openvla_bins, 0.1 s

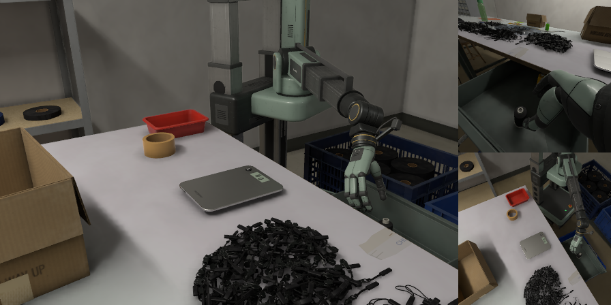R 364 120 1096, 35 94 3, -72 28 -63, 60, tips 15 9 124, 21 84 126, 4 84 125, -12 85 122. Camera 1269, -3 -93 -38

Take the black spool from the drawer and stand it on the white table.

128 129 128 128 128 128 158 128 128 128 128 128 128 128 128 128 128 128 128
